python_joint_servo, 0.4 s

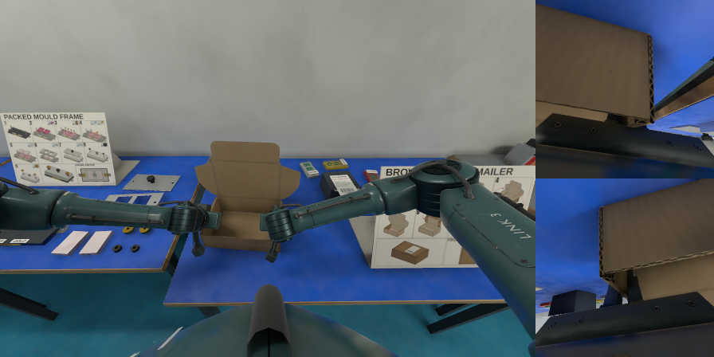R joints 81 17 -113 106 36 -78 109, 476 -40 48, 61 -6 -79, 8 100 -1, 9. L joints 85 46 -121 111 28 -52 91, 500 194 30, 60 -5 -80, 9 100 0, 9. Torso joints 387. Base. Head 0 40. Camera 112 0 544, 77 0 -64, 0 -100 0
right.servo_j([1.416, 0.304, -1.970, 1.845, 0.623, -1.362, 1.903])
right.gripper.move(0.009)
left.servo_j([1.484, 0.805, -2.110, 1.944, 0.493, -0.910, 1.594])
left.gripper.move(0.009)
torso.move(0.387)
base.move(0.000, 0.000, 0.000)
head.move(0.005, 0.701)

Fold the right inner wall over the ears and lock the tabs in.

right.servo_j([1.385, 0.295, -1.982, 1.805, 0.596, -1.336, 1.898])
right.gripper.move(0.008)
left.servo_j([1.443, 0.799, -2.114, 1.915, 0.424, -0.889, 1.622])
left.gripper.move(0.008)
head.move(0.003, 0.701)
